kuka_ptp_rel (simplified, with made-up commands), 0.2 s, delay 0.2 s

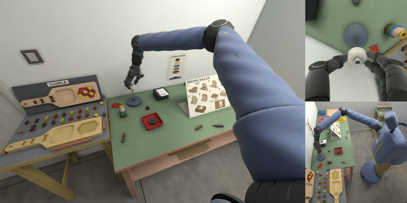R joints 106 26 -113 76 -59 14 19, 1000 -118 190, 23 21 -95, -57 82 4, 49, tips 0 -35 176, 15 38 178, -15 36 178. Torso joints 694. Base. Head -17 39. Camera 140 -30 701, 74 -23 -63, -30 -95 0

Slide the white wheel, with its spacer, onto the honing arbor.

PTP_REL {A1 -1.42, A2 -0.04, A3 -0.40, A4 -0.09, A5 1.25, A6 -0.99, A7 -0.09}
GRIP(34.6)
